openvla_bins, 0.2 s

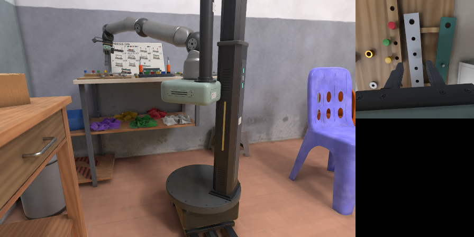R -503 -386 1391, -14 97 22, -27 -25 93, 45. Base. Camera 876, -1 -97 -26

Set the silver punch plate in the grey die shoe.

131 145 134 127 126 129 104 128 128 128
